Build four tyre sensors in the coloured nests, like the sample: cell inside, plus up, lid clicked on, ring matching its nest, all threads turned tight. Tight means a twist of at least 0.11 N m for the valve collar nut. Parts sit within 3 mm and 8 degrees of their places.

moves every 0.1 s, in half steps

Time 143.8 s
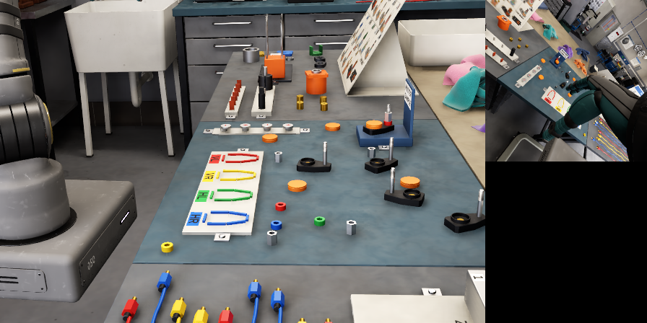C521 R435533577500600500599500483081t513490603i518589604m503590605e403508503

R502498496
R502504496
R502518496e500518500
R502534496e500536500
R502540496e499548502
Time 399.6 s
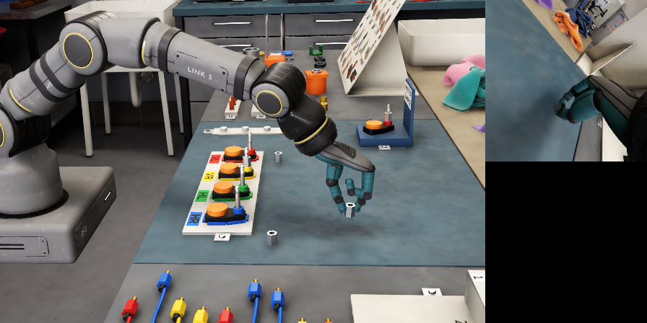C521 R535601475500600500600500496002t512529604i516549605m506537557e437542505

R441418549500412500500
R425454562500390500500t504515495i500484494m500500498
R420480568500376500500
R417492571502372501500
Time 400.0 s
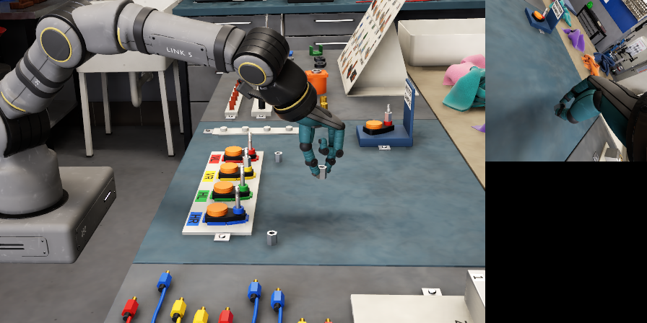C521 R523591484500600499586501550002t513529604i514550605m506537555e431539500

R416496572502370501500m500501498
R414498572502372501500
R416500572502372501500
R417500571502372501500
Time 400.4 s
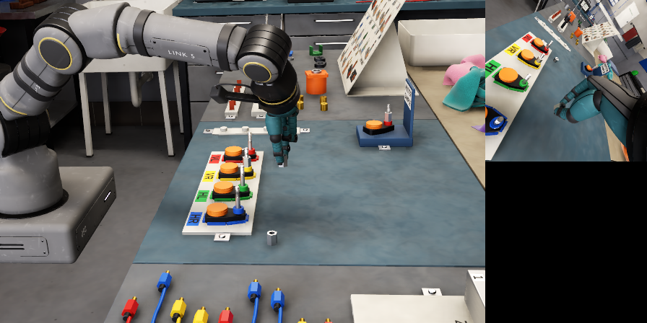C521 R509590497501600499529501596003t514528604i513549605m506538553e431540498

R417502571501372503500
R425506563501388503500
R443516548501414503500
R464520529501446503500
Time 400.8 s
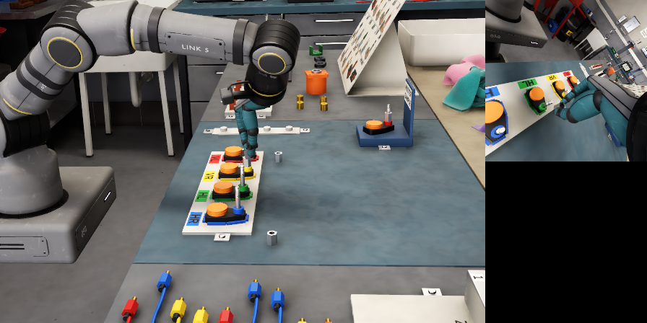C521 R496591507501600499463501593003t514528604i513549605m506538553e432540501

R482514514501472503500
R493506505
hold
hold
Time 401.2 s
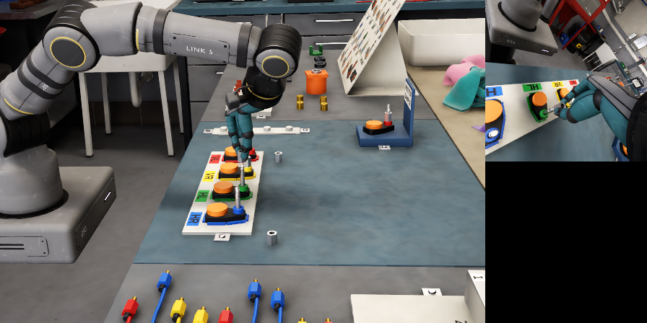C521 R494593509500600500452500588003t514528604i513549605m506538553e433540501

Rt500516495
hold
hold
hold
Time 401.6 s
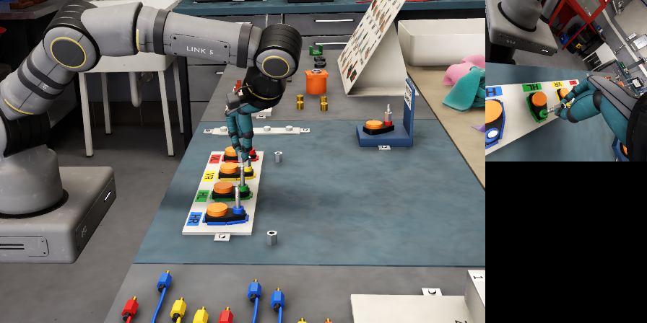C521 R494593509500600500452500588003t513529605i513549605m506538553e433540501

hold
R501508498
R501514498
R499518497
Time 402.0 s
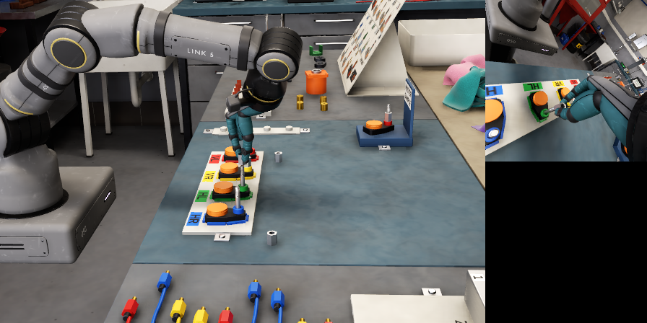C521 R494594509500600500452500588003t513529605i513549605m506538553e433540501

R498518499
hold
hold
hold
hold
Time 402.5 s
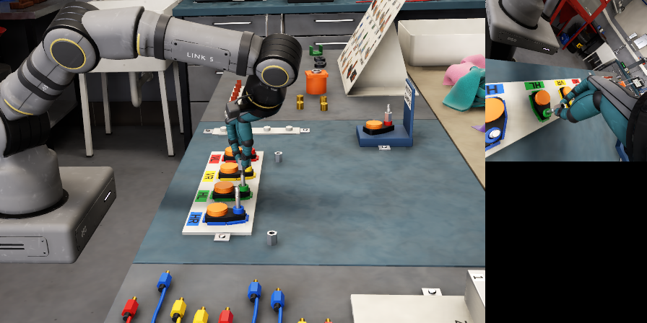C521 R494596509500600500452500588003t513528605i513550605m506538553e433540501

R500518500
R500536500
R501544498
R501538498
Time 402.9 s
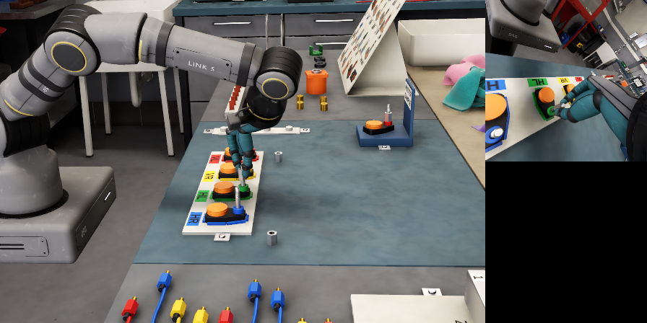C521 R494602509500600500452500588003t513528605i513549605m506538553e434541500

R500524500
R500512500
hold
hold
R502504501500520500500
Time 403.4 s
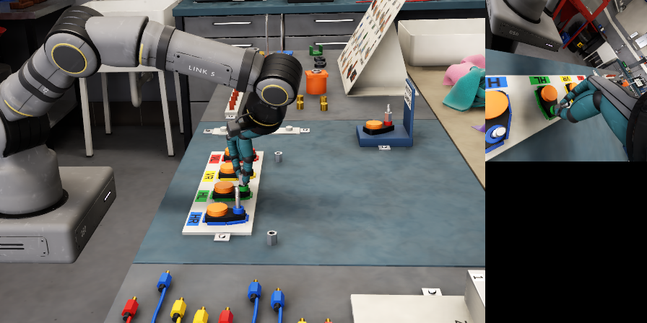C521 R494604509500600500452500588003t513528605i513549605m506538553e434542500

R502506501500546500500
R501506498500578500500
R503504499500604500500
R503504499502622501500
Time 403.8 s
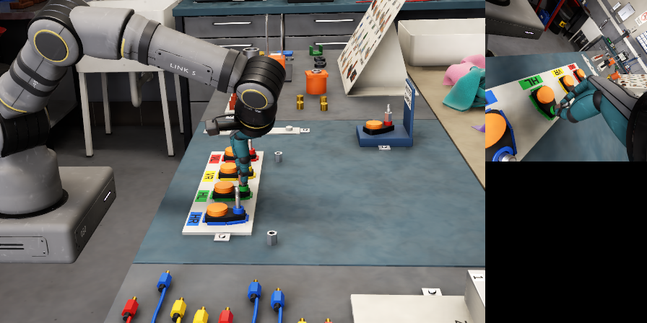C521 R494604509500600499488501599003t513528605i513549605m506538553e427536500

R503504499502632501500
R502504496502634501500
R502504496500636500500
R500506496500636500500
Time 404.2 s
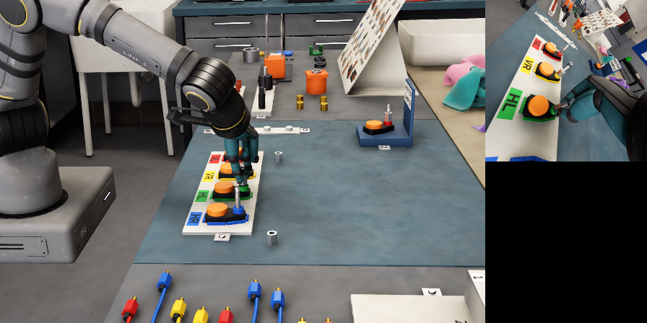C521 R494604509499600500561500579003t513528605i513549605m506538553e414524508

R499506497500634500500
R499506497500626500500
R497506496500614500500
R499504497499592497500
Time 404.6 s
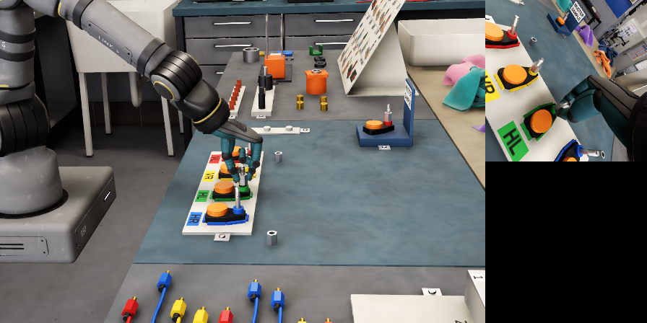C521 R494604509499600500599501517003t512528605i513549605m506538553e404518522

R499504497499574497500
R501504498501560498500
R500504500500552500500t503516494i503485494
R500506500500552500500
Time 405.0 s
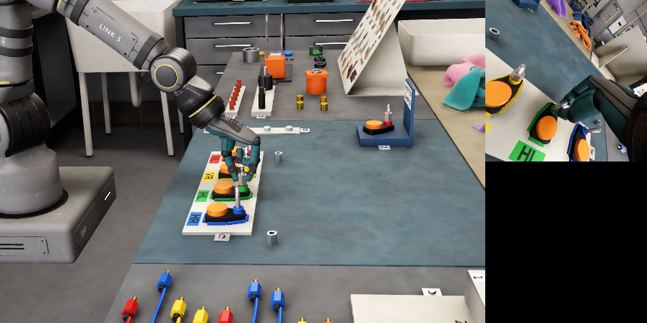C521 R494604509500600500597500477003t512528605i514549605m506538553e402517526

R500506500500556500500
R500506500500570500500
R501504498500586500500
R501504498498606499500
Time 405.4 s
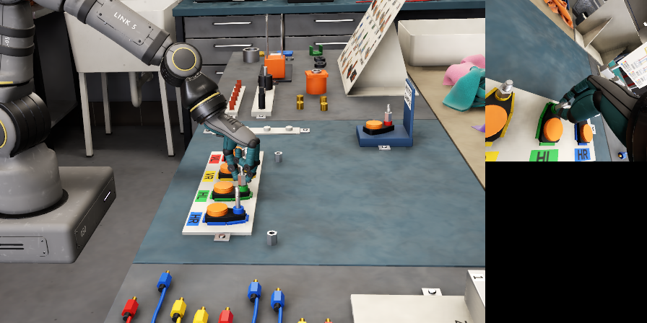C521 R494604509499600501582501442002t511529604i515550606m506538553e404518527

R501504498498622499500t506515495
R501504498498630499500
R500504500497634501500
R500504500499632502500
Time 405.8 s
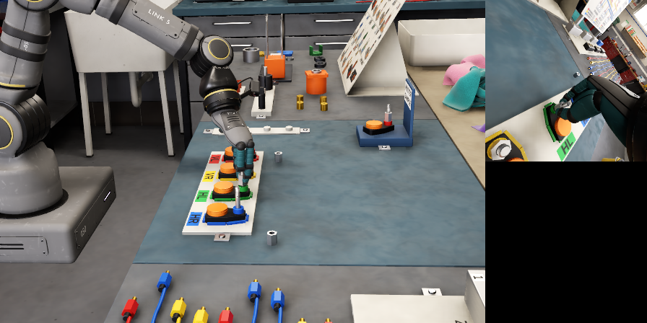C521 R494604509501600501522501403003t512529604i515549605m506538553e416521526

R499504502499628502500
R499504502499608502500
R499504502499584502500
R500504500499552502500
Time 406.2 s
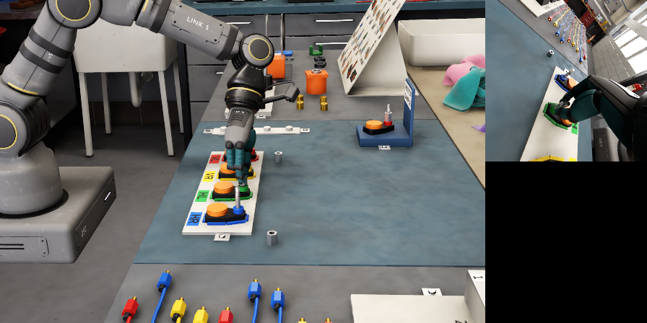C521 R494604509501600500458500409003t513529604i515549605m506538553e429529526

hold
R500504500
hold
hold
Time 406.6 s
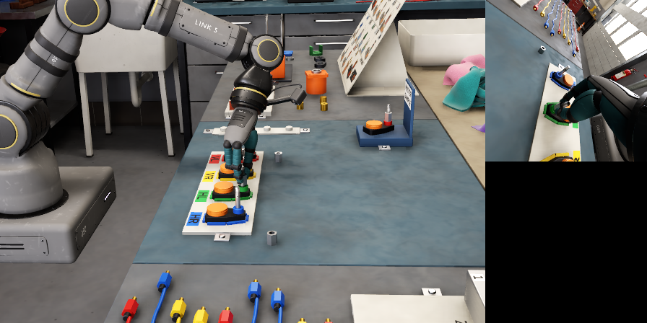C521 R494604509500600500448500415003t513529604i515549605m506538553e432530526

R500502500t502508497i500492497
R500500500t499500500i500499500
R500500500500498500500t500499500i500501500
R500500500500494500500t500499500i500502500
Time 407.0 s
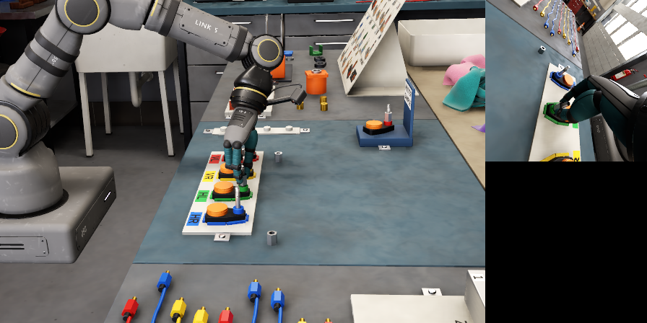C521 R494604509500600500448500415005t513527605i515551606m506538553e432530526

R500500500500476500500t500498500i500502500
R501500498500454500500t500497500i500502500
R501500498500422500500t500494500i500506500m500499503
R501498498500398500500t500496500i499505500m500498506
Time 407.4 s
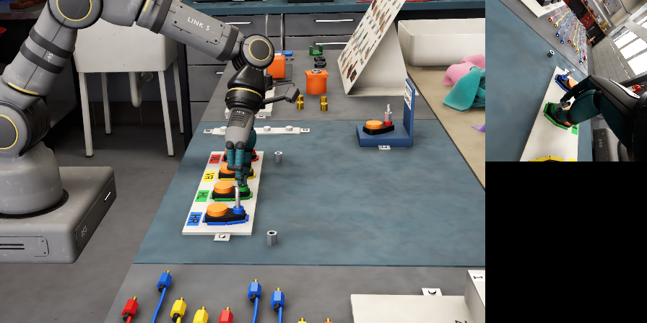C521 R494604509500600500470500405010t513524605i515554606m506538553e427527526

R501498498500380500500t500497500m500498506
R501498498500372500500i499501500m500500505
R500498500500368500500i499500500m500501504
R500498500500370500500
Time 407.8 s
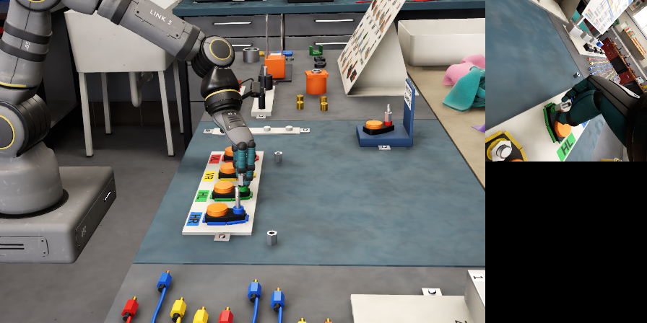C521 R494604509499600500541500409013t513521605i513557606m506536560e412520527

R500498500501380498500
R501500498501394498500
R501498498501414498500
R504498497501430498500
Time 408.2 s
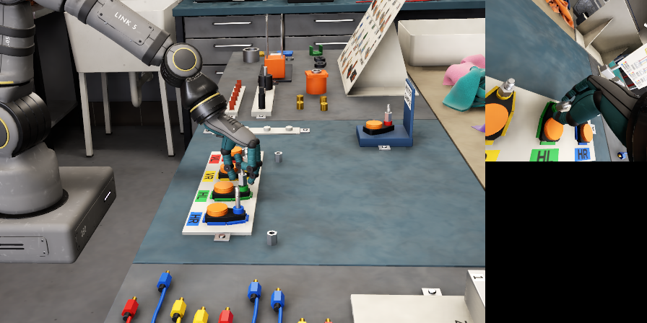C521 R494604509499600500589501454014t513521605i513557606m506537562e403517527

R504498497501444498500
R504498497501448498500
R502498496500448500500
R504500497500442500500
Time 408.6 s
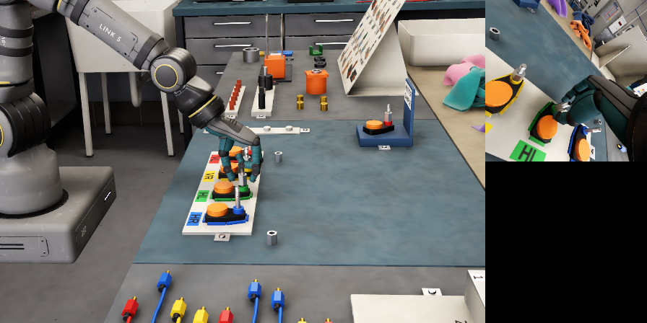C521 R494604509499600500599501484014t513521605i513557606m506537562e402517526

R503500499500428500500
R504498502501410498500
R504498502501392498500e536518440
R504498502502378496500
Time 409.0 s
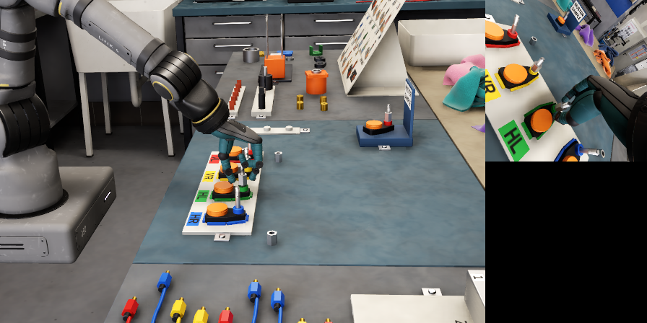C521 R494604509499600499595501532014t513521605i513557606m506537562e406519520

R503498499501370498500
R500498500503366499500
R498500499502366501500
R498502499500366500500
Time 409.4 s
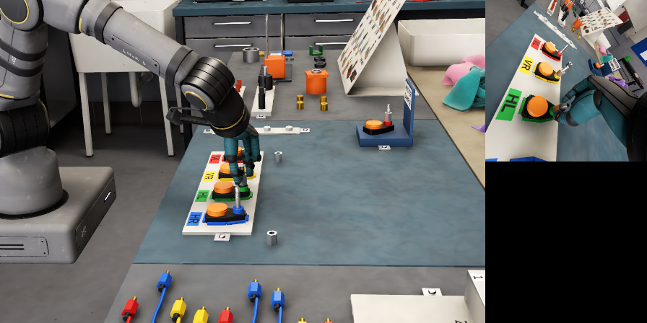C521 R494603509500600500545500589014t513521605i513557606m506537562e417526506

R499502497500368500500
R498502499500374500500
R499502497499394502500
R498502499499418502500
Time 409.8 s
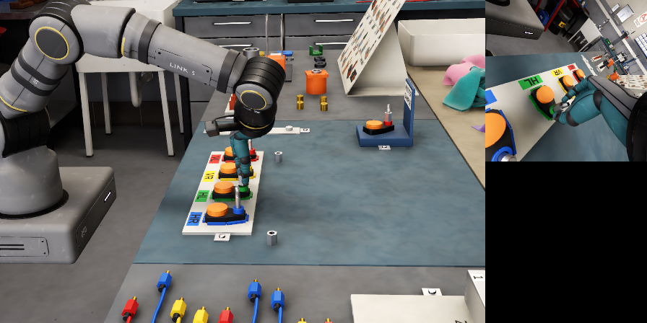C521 R494604509501600501472500596014t513521605i513557606m506537562e430538500

R500500500499450502500
hold
R500500500
hold
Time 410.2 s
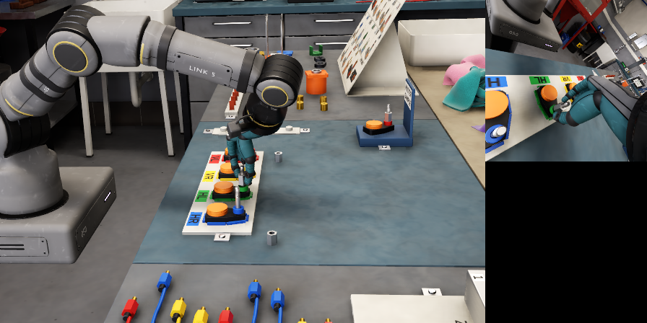C521 R494604509500600501452499588014t513521605i513557606m506537562e434542501

hold
Rt500505500i500494500
hold
Rt500505500i500493500
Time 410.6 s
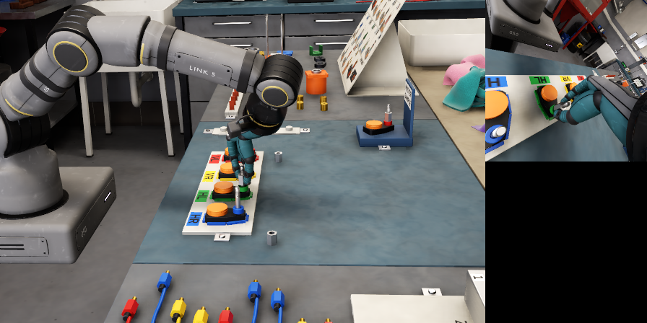C521 R494604509500600500452500588007t513525605i513553606m506537562e434542501

Rt500505500i501493500
Rt500505500i501493500
Rt500502499i501495498
Rt501508497i502490496m500500499
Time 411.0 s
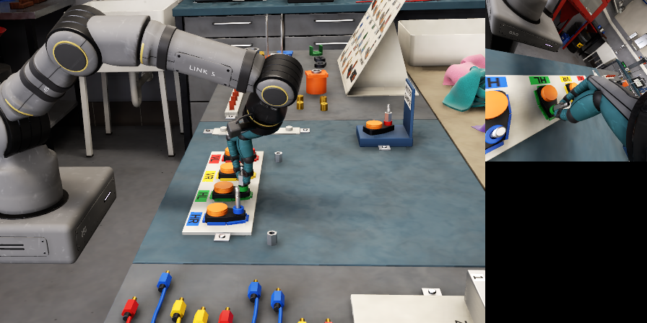C521 R494604509500600500452500588005t513526605i514549606m506537562e434542501

Rt501515494i502485493m500500497
R500500500500512500500t502518494i503484493
R500504500498532499500m500500497
R500504500498562499500m500500497
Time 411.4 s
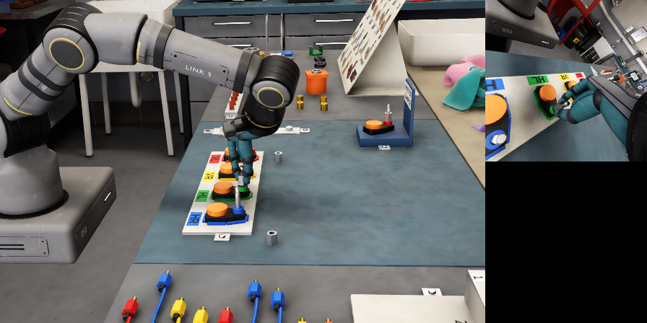C521 R494604509500600500462500592002t512528604i519547605m506537558e433540501

R501504498500590500500
R499502497500614500500t504516494i497484493m500500497
R501502498502626501500t507516494
R501500498500632500500
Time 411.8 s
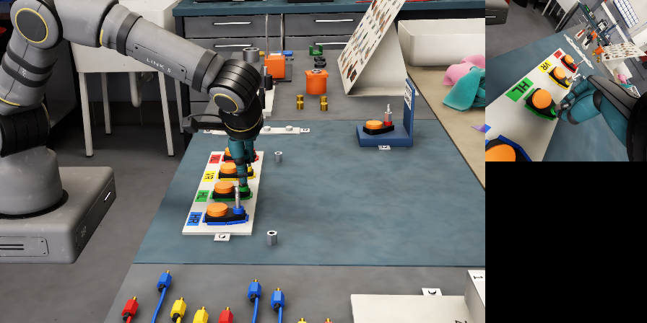C521 R494604509500600499526501597003t511527604i513548605m506537555e422531503

R502502496500634500500i503485494m500500498
R499502497501634498500
R497502496501634498500
R497502496501630498500
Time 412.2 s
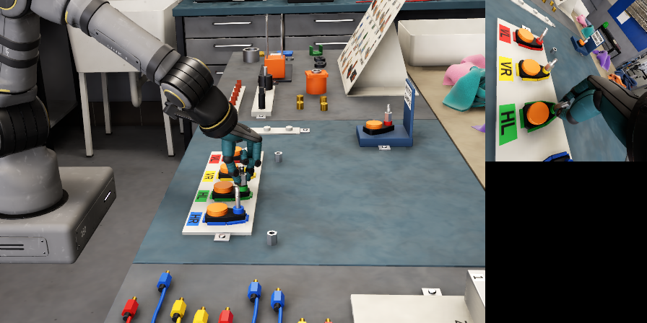C521 R494604509500600500587500549003t513527604i515548606m506537553e410521514

R498502499500620500500
R498502499500602500500
R500502500500582500500
R500500500501564498500
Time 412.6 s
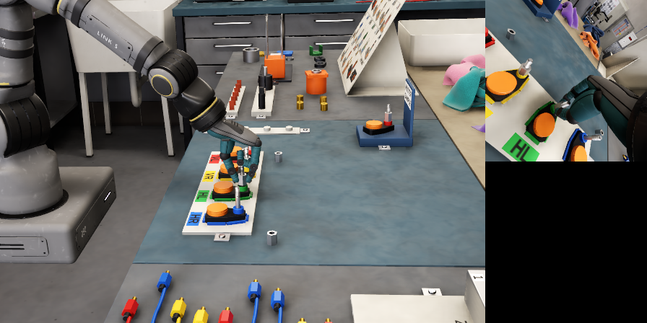C521 R494604508499600500600501492003t514528604i515549606m506537553e403518524

R501502503501554498500
R501502503500550500500
R501502503499550502500
R500502500499560502500
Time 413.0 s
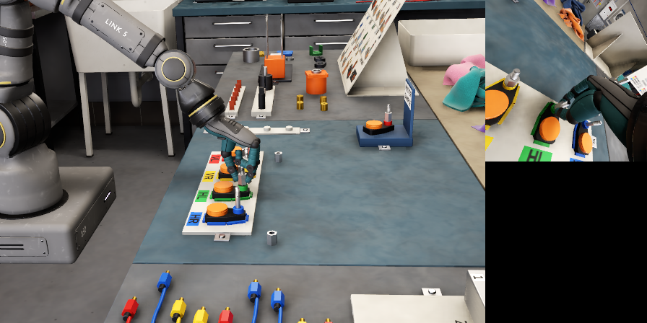C521 R494604509500600501593501462003t514528604i515549606m506537553e402518527

R500502500497576501500
R501502498497596501500t504515495i502483493m500501499
R503502499498614499500
R502500501498626499500
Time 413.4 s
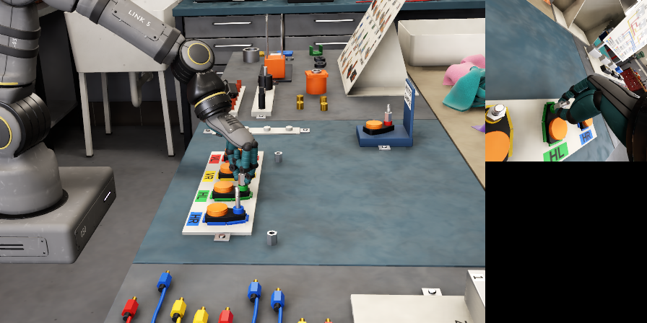C521 R494604508500600501557501418003t513528604i518548606m506538553e407518527

R502502501497632501500
R502502501497632501500
R501502503496630503500t506516495i498483492
R499502502498618504500
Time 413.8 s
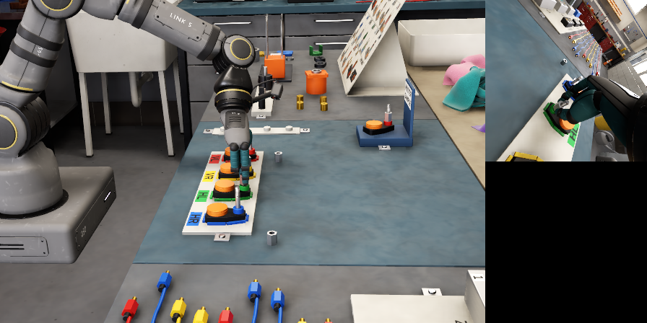C521 R494604509501600500484501401003t513527604i519548606m506538553e422524527

R499502502498598504500
R500502500499568502500
R502502501499536502500
Rt507517494
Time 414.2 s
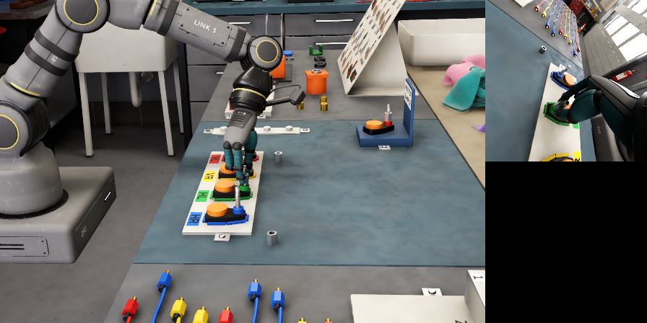C521 R494604509500600500448500414003t513527604i518547605m506538553e431530527

hold
hold
R501500498t505513496i497487495
R501498498t501504499i499495499
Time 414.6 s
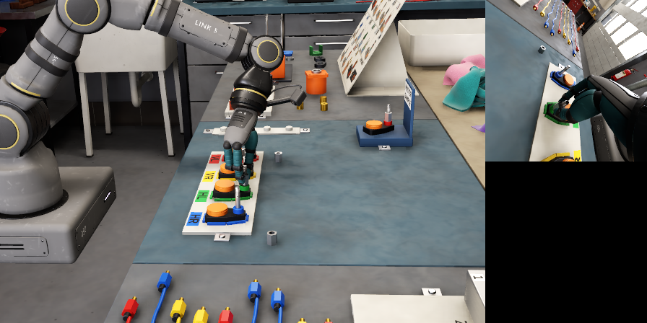C521 R494604509500600500448500415004t515527604i515548606m506538553e432530527

Rt499500500i501500500
R501498498500494500500t499499500i503501500
R501500498500476500500t499498499i501501499
R500498500500452500500t499498500i501502500
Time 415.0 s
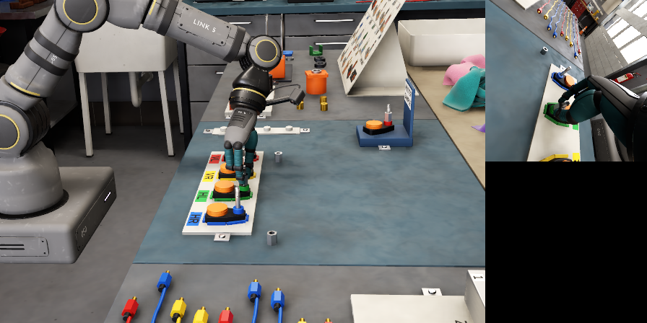C521 R494604509500600500455500411007t514524604i518550606m506538553e431530527

R501498498500422500500t499495500i500507500m500499502e446464496
R501498498500398500500i498508500m500500505
R501498498500380500500t499498500i497506500m500500505
R500498500500372500500i496502500m499500505
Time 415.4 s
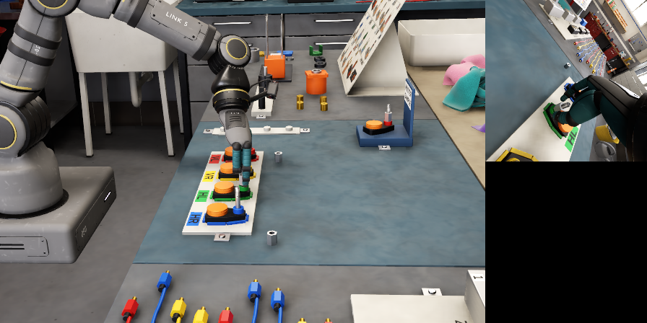C521 R494604508500600500513500401014t513521605i516558606m506538557e420523527

R500498500500368500500m499500504
R500500500500370500500i497500500m500499504
R500500500500380500500m500499503
R500500500501394498500m500500501
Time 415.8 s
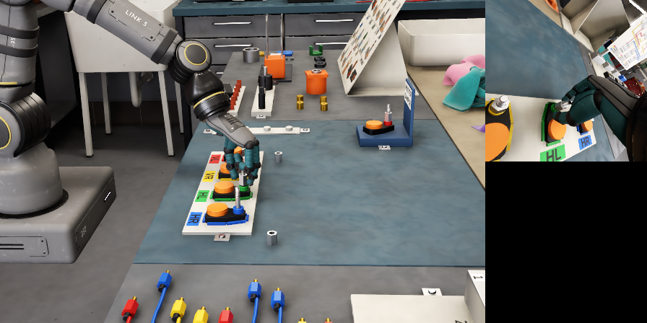C521 R494604509499600500577501437014t513521605i513558606m505537562e406518527

R503498499501414498500m500500501
R504496497501430498500
R504498495501442498500
R503498495501448498500
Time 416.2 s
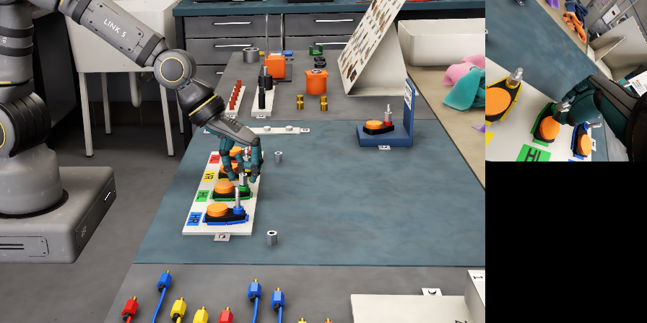C521 R494604509499600500596501474014t513521605i513558606m505537562e402517527

R502500496500448500500
R503500499500444500500
R503500499500428500500
R504498502501410498500
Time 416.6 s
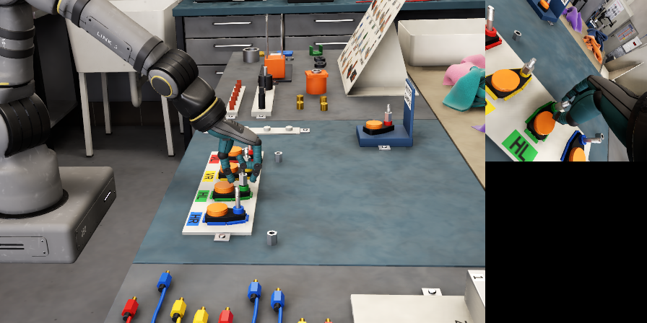C521 R494604509499600499600501509014t513521605i513558606m505537562e403518524

R504498502501392498500
R504498502501378498500
R503498499501370498500
R501500498503366499500
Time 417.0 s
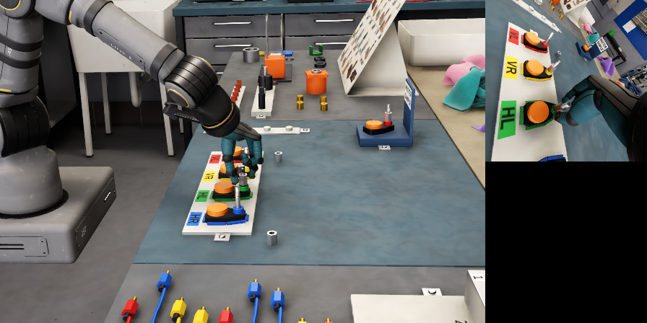C521 R494604509500600499569501572014t513521605i513558606m505537562e411521514

R500500500502366501500
R498502499500366500500
R498502499500368500500
R498502499500374500500
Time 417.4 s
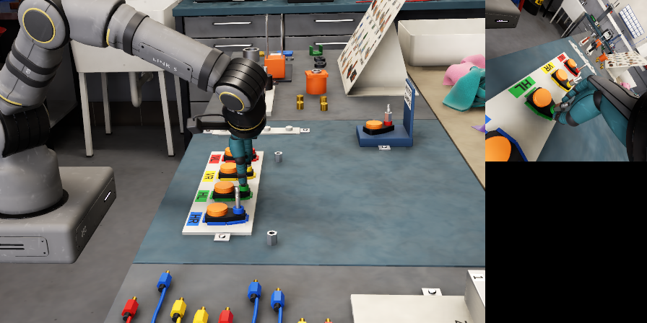C521 R494604509501600500497500600014t513521605i513558606m505537562e424532504

R498500499499394502500
R498500499499418502500
R498500499499452502500
hold
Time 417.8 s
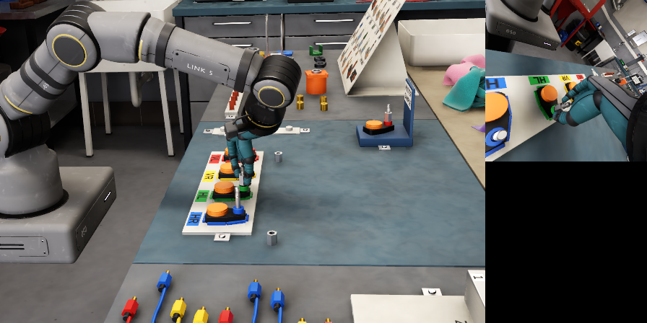C521 R494604509500600501454500589014t513521605i513558606m505537562e434540502

hold
hold
Rt499503500i500495500
Rt499505500i500493500
Rt500505500i501493499
